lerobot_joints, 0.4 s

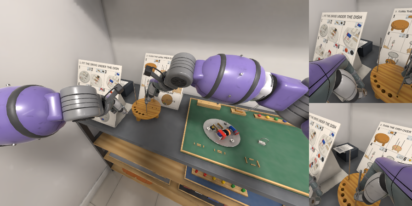R joints 117 33 -83 108 59 -64 85, 550 33 150, -3 43 -90, 100 7 0, 0, tips 15 37 125, 17 51 125, 6 44 66, -10 41 59. L joints 109 56 -82 133 40 -83 122, 512 129 118, 27 -42 -87, -84 -55 0, 0, tips 15 -38 124, 16 -55 125, 6 -43 74, -10 -40 66. Torso joints 386. Base. Head 0 39. Camera 186 0 426, 78 0 -63, 0 -100 0
{"right_j1.pos": 116.8, "right_j2.pos": 33.5, "right_j3.pos": -82.5, "right_j4.pos": 108.4, "right_j5.pos": 59.4, "right_j6.pos": -63.7, "right_j7.pos": 84.7, "right_grip.pos": 0, "right_thumb_x.pos": 14.8, "right_thumb_y.pos": 37.1, "right_thumb_z.pos": 125.0, "right_index_x.pos": 16.9, "right_index_y.pos": 51.1, "right_index_z.pos": 125.4, "right_middle_x.pos": 6.5, "right_middle_y.pos": 43.7, "right_middle_z.pos": 66.3, "right_ring_x.pos": -9.9, "right_ring_y.pos": 41.5, "right_ring_z.pos": 59.1, "left_j1.pos": 108.8, "left_j2.pos": 56.3, "left_j3.pos": -81.8, "left_j4.pos": 133.2, "left_j5.pos": 40.0, "left_j6.pos": -82.6, "left_j7.pos": 121.5, "left_grip.pos": 0, "left_thumb_x.pos": 15.0, "left_thumb_y.pos": -38.2, "left_thumb_z.pos": 124.1, "left_index_x.pos": 16.2, "left_index_y.pos": -55.4, "left_index_z.pos": 125.1, "left_middle_x.pos": 6.0, "left_middle_y.pos": -43.4, "left_middle_z.pos": 74.2, "left_ring_x.pos": -9.9, "left_ring_y.pos": -39.8, "left_ring_z.pos": 66.1, "t1.pos": 386.1, "forward.pos": 0.0, "left.pos": 0.0, "turn_left.pos": 0.0, "pan.pos": 0.0, "tilt.pos": 39.0}

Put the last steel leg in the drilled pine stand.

{"right_j1.pos": 116.2, "right_j2.pos": 33.6, "right_j3.pos": -82.4, "right_j4.pos": 107.6, "right_j5.pos": 60.7, "right_j6.pos": -63.3, "right_j7.pos": 84.0, "right_grip.pos": 0, "right_thumb_x.pos": 16.0, "right_thumb_y.pos": 45.3, "right_thumb_z.pos": 122.6, "right_index_x.pos": 17.5, "right_index_y.pos": 47.3, "right_index_z.pos": 124.1, "right_middle_x.pos": 6.5, "right_middle_y.pos": 43.6, "right_middle_z.pos": 67.3, "right_ring_x.pos": -9.9, "right_ring_y.pos": 41.3, "right_ring_z.pos": 59.5, "left_j1.pos": 108.8, "left_j2.pos": 56.3, "left_j3.pos": -81.8, "left_j4.pos": 133.2, "left_j5.pos": 40.0, "left_j6.pos": -82.5, "left_j7.pos": 121.5, "left_grip.pos": 0, "left_thumb_x.pos": 14.9, "left_thumb_y.pos": -38.0, "left_thumb_z.pos": 124.2, "left_index_x.pos": 15.9, "left_index_y.pos": -55.5, "left_index_z.pos": 125.1, "left_middle_x.pos": 5.9, "left_middle_y.pos": -43.7, "left_middle_z.pos": 74.0, "left_ring_x.pos": -9.9, "left_ring_y.pos": -39.8, "left_ring_z.pos": 66.2, "t1.pos": 386.0, "forward.pos": 0.0, "left.pos": 0.0, "turn_left.pos": 0.0, "pan.pos": 0.0, "tilt.pos": 39.0}
